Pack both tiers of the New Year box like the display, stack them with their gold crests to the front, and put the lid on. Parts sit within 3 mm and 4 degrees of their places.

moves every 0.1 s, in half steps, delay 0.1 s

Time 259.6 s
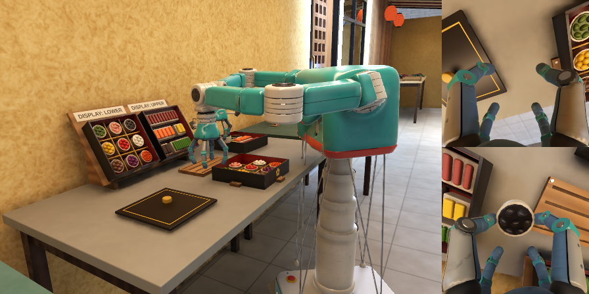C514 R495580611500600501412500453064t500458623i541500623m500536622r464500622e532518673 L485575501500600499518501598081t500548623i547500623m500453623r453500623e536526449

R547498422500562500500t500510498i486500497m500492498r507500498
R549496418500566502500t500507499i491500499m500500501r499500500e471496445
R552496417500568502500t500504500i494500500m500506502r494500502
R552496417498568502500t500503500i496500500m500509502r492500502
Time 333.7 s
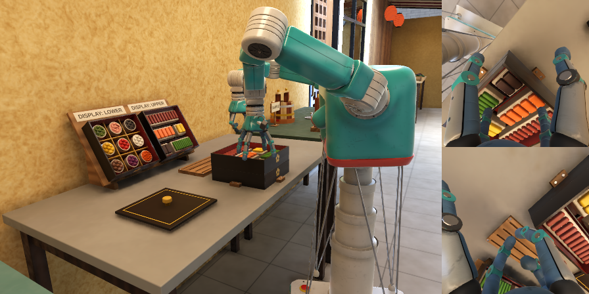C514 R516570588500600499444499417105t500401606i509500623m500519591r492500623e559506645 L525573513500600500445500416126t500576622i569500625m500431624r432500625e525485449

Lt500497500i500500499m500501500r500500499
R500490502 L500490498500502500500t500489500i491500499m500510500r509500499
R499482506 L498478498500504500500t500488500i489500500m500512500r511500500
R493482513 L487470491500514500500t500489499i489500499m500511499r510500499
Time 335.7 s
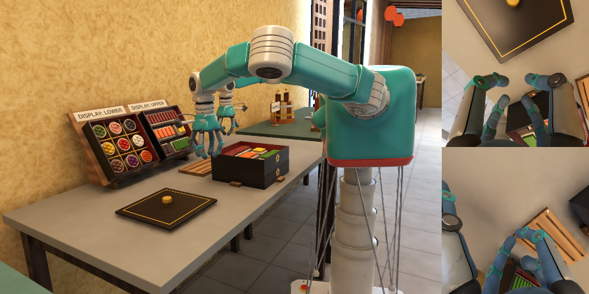C514 R502577609499600500445500417105t500401606i509500623m500519591r492500623e561512650 L484567489501600500407501537033t500527622i520500621m500480621r480500621e526497433

L434496462500566500500
L444498466500558502500
L455498472502548502500t500502501
L462500476500542500500
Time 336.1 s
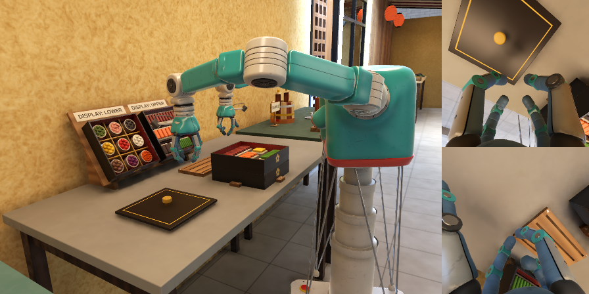C514 R502577609499600500445500417105t500401606i509500623m500519591r492500623e561512650 L470567482501600500433501575038t500526623i526500622m500475622r474500622e523502435

L464504478500538500500
L458526477500542502500
L453554472500548502500
L462572478500540500500e483546525
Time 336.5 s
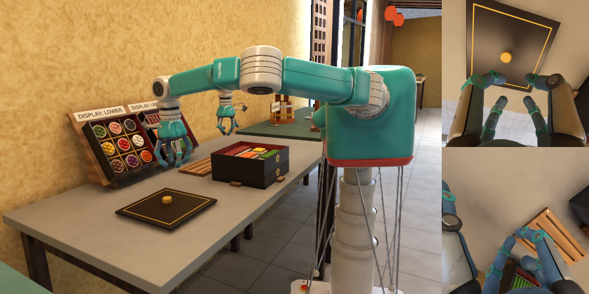C514 R502577609499600500445500417105t500401606i509500623m500519591r492500623e561512650 L460570477501600500460500592041t500527623i527500623m500473623r473500623e521507438

L478580487500524500500e486546520
L491564494500510502500e491534513
L499542496
L502518500
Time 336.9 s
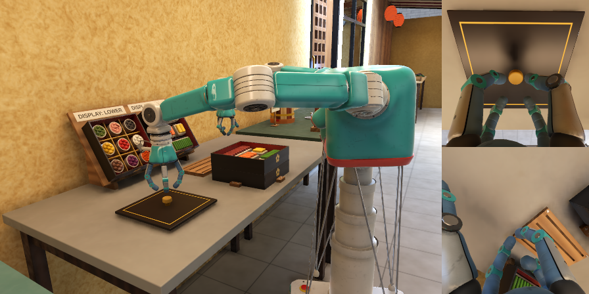C514 R502577609500600500445500417105t500401606i509500623m500519591r492500623e561512649 L454586473501600499480501598041t500527623i527500623m500473623r473500623e517516442

L504506501
L502498500500502500500
hold
hold
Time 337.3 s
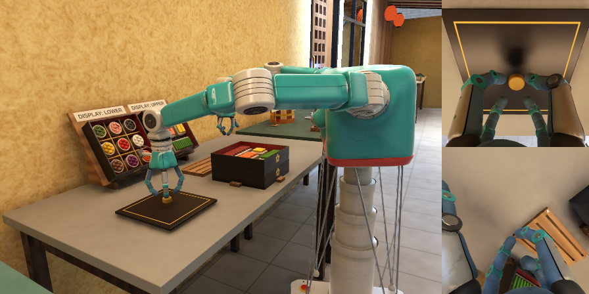C514 R502577609499600500445500417105t500401606i509500623m500519591r492500623e561512649 L454589473500600499480501598041t500527623i527500623m500473623r473500623e517518442

R502484498
R504472493
R512464480
R519464467e500474492
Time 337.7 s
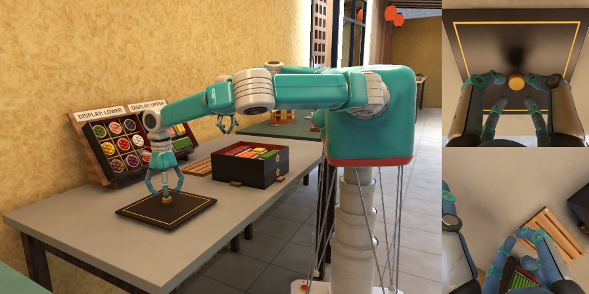C514 R502574609499600500445500417105t500401606i509500623m500519591r492500623e561511649 L454589473500600499480501598041t500527623i527500623m500473623r473500623e517518442

R517474465
R517488465
R524498454
R533498437
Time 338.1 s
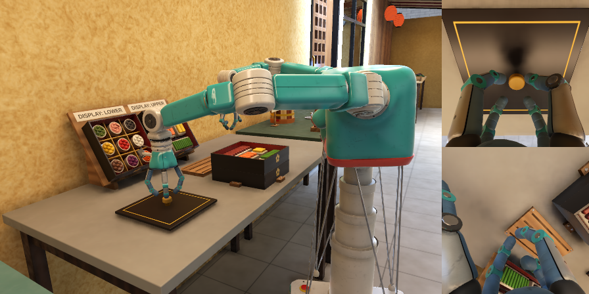C514 R506569601500600500445500417105t500401606i509500623m500519591r492500623e561507647 L454589473500600499480501598041t500527623i527500623m500473623r473500623e517518442

R544496415
R552498396
R556498387e471490445
R556498385e469488434
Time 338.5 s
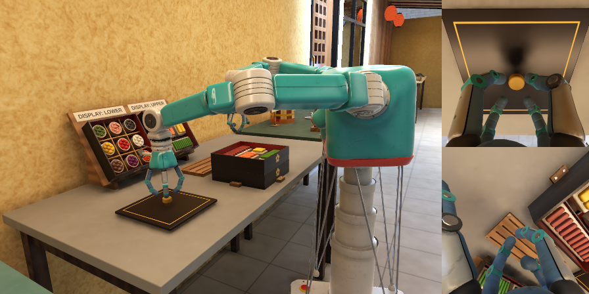C514 R515569583499600500445500417105t500401605i509500623m500519591r492500623e557506641 L454589473500600499480501598041t500527623i527500623m500473623r473500623e517518442

R556498389e470490428
R554500397
R544508417
R531518441
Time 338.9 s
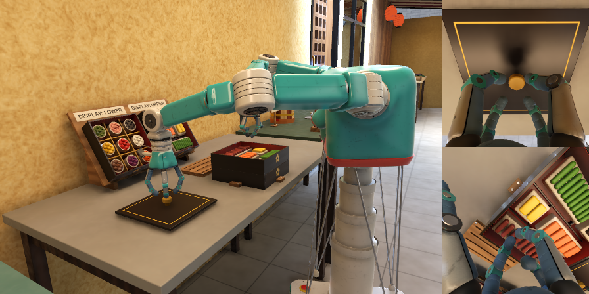C514 R527570559500600500445500417105t500401606i509500623m500519591r492500623e550504626 L454589473500600499480501598041t500527623i527500623m500473623r473500623e517518442

R517524469500500502500
R507524487
R503514496
hold
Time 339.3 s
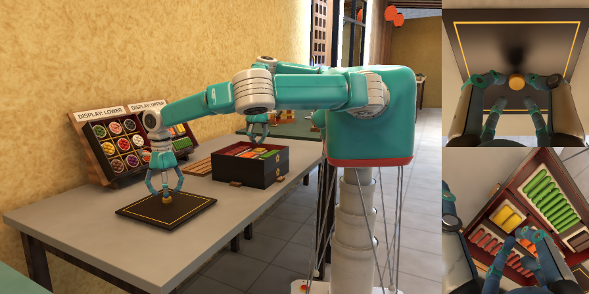C514 R531575550499600500445500417105t500401606i509500623m500519591r492500623e547506619 L454589473500600499480501598041t500527623i527500623m500473623r473500623e517518442

hold
hold
R498506498
R497514493
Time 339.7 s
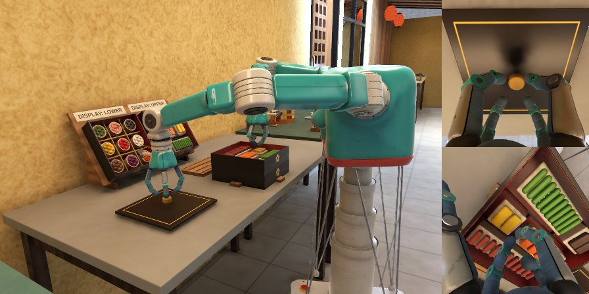C514 R531575550499600500445500417105t500401605i509500623m500519591r492500623e547507619 L454589473500600499480501598041t500527623i527500623m500473623r473500623e517518442

R499518494
R500520498500502500500
R502512502
R503502505
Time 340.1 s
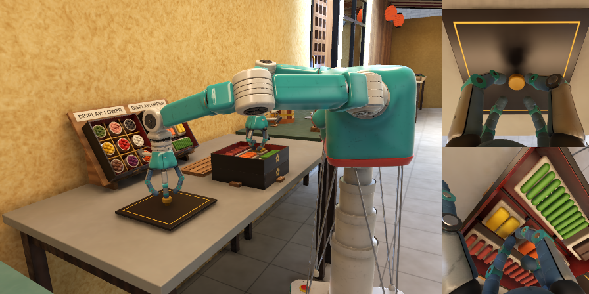C514 R530580550500600500444500417105t500401606i509500623m500519591r492500623e547509618 L454589473500600499480501598041t500527623i527500623m500473623r473500623e517518442

R505498505
R505498505
hold
hold
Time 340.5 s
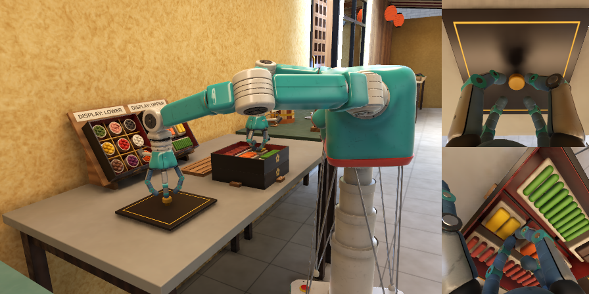C514 R531580551499600500444500417105t500401606i508500623m500519591r492500623e547510619 L454589473500600499480501598041t500527623i527500623m500473623r473500623e517518442

hold
R502484500
R502472498
R502466498
R502468500
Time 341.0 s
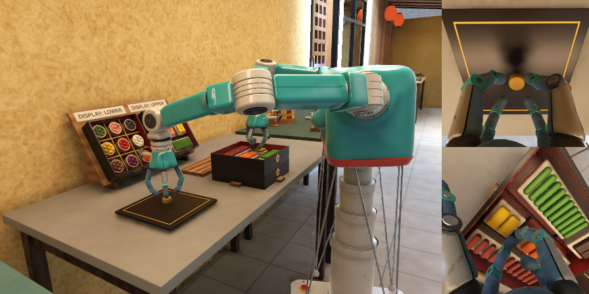C514 R531578551499600500444500417105t500401606i508500623m500519591r492500623e547508619 L454589473500600499480501598041t500527623i527500623m500473623r473500623e517518442

R502480500
hold
hold
R505486497500506500500e502488498
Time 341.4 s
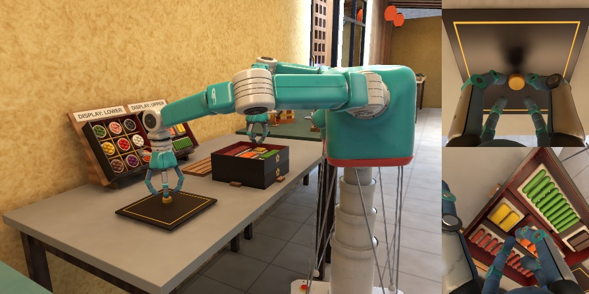C514 R531574551499600500444500417105t500401605i508500623m500519591r492500623e548506619 L454589473500600499480501598041t500527623i527500623m500473623r473500623e517518442

R507478493500514500500e503480495
R512480490500526500500
R517490487500538500500
R520496484500548502500
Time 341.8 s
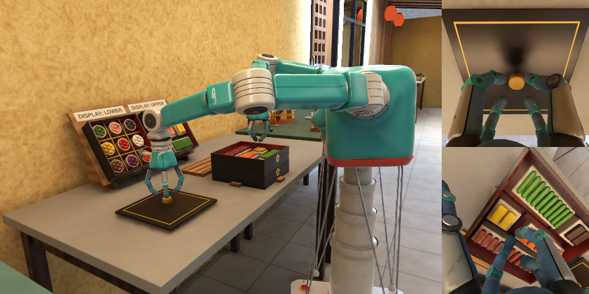C514 R532571549500600500435500424105t500401605i508500623m500519591r492500623e548503618 L454589473500600499480501598041t500527623i527500623m500473623r473500623e517518442

R522498480500554502500
R525498479500560500500
R527498477500566500500e501482476
R527498477500568502500
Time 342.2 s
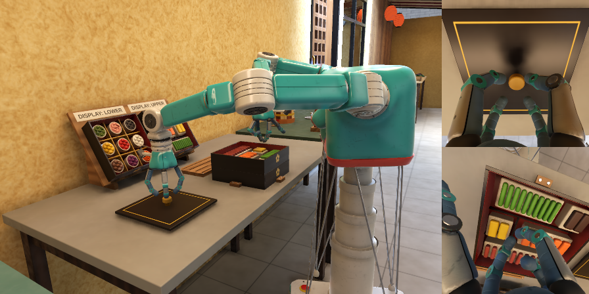C514 R536571545500600501410500456105t500401606i508500623m500519591r492500623e548501614 L454589473500600499480501598041t500527623i527500623m500473623r473500623e517518442

R527498477500568502500
R527498477498568502500
R529498477500566500500
R529498477500566500500
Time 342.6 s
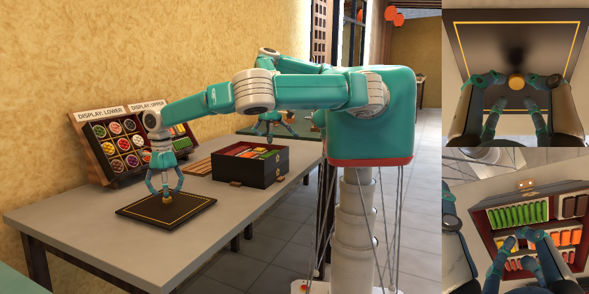C514 R542571540500600500400500506105t500401606i508500623m500519591r492500623e548498609 L454589473500600499480501598041t500527623i527500623m500473623r473500623e517518442

R525498479498564502500
R519502486498550502500e504488482
R514508491498532498500e502494492
R507512497490516482500
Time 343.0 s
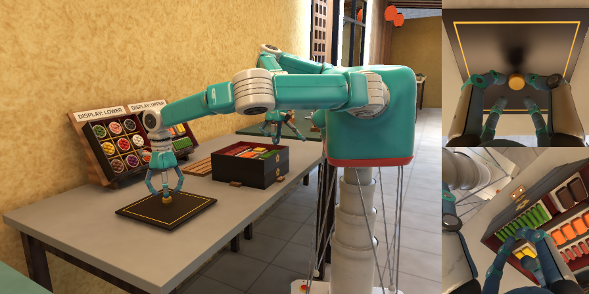C514 R547571536500600500413500549105t500401605i508500623m500519591r492500623e549495604 L454589473500600499480501598041t500527623i527500623m500473623r473500623e517518442

R498514502478504467500
R495514505470500455500
R497514504469500451500
R498508502473500462500
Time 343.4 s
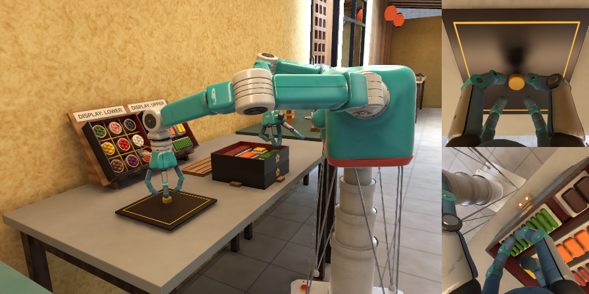C514 R548574536522596486420526554105t500401605i508500623m500519591r492500623e546506612 L454589473500600499480501598041t500527623i527500623m500473623r473500623e517518442

R498504502482500476500
R500502502492500488500
hold
hold
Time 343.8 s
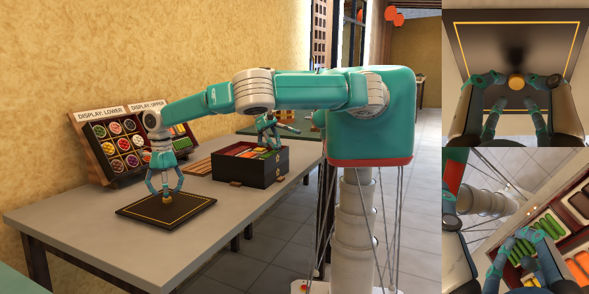C514 R548576536542587473428550548105t500401605i508500623m500519591r492500623e546517618 L454589473500600499480501598041t500527623i527500623m500473623r473500623e517518442

R504506499
R506514499
R504518501
R502514500
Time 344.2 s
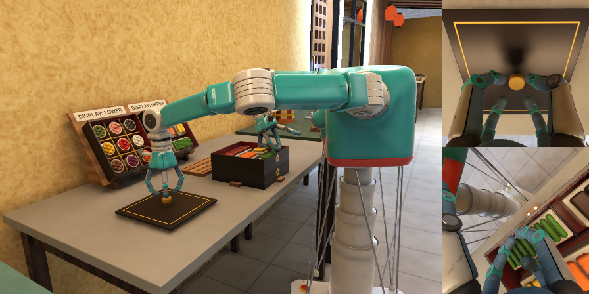C514 R548578536542587473428550548105t500401605i508500623m500519591r492500623e546518618 L454589473500600499480501598041t500527623i527500623m500473623r473500623e517518442

R500506500
R498500502
hold
Ri500500501
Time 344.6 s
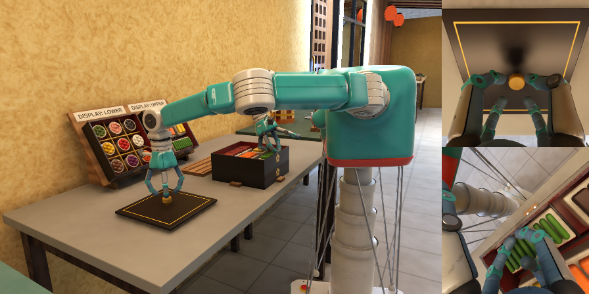C514 R548580536542587473428550548105t500401605i508500623m500519591r492500623e546520618 L454589473500600499480501598041t500527623i527500623m500473623r473500623e517518442

Rr500500501
Ri501500501
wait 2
R502492500
R502482498502500502500
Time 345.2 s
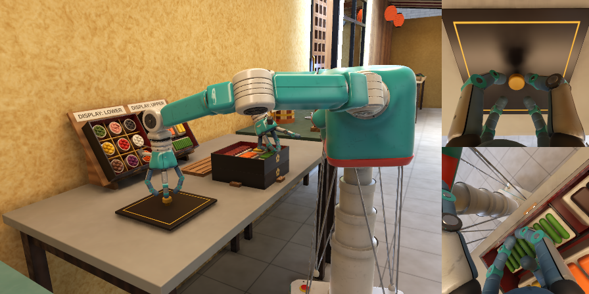C514 R548580536542587473428550548105t500401605i508500624m500519591r492500624e546520618 L454589473500600499480501598041t500527623i527500623m500473623r473500623e517518442

R502476498505500507500i500500499r500500499
R504476499509500514500
R504482499512500519500
R502490498507500514500e502468490
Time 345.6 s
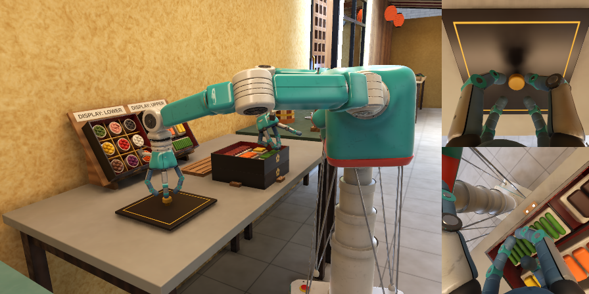C514 R548576536535591477424542551105t500401605i508500623m500519591r492500623e546515617 L454589473500600499480501598041t500527623i527500623m500473623r473500623e517518442

hold
hold
R502496498507500514500
R505494497517500528500
